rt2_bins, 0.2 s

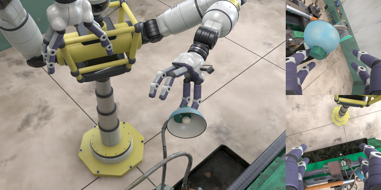R 549 -158 1533, 0 0 -100, -14 99 0, 202, tips 29 -117 235, 29 116 235, -29 116 235, -29 -116 235. L 763 147 1358, 58 -70 -41, -15 -59 79, 153, tips 29 87 235, 29 -91 234, -29 -87 234, -29 87 234. Camera 1453 -215 2230, -65 23 -73, 33 94 0

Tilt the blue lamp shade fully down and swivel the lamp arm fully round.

0 128 128 128 128 128 128 0 128 128 128 128 128 128 128 128 128 128 128 128 110 104 128 131 132 135 82 128 128 128 128 129 128 128 128 128 128 128 128
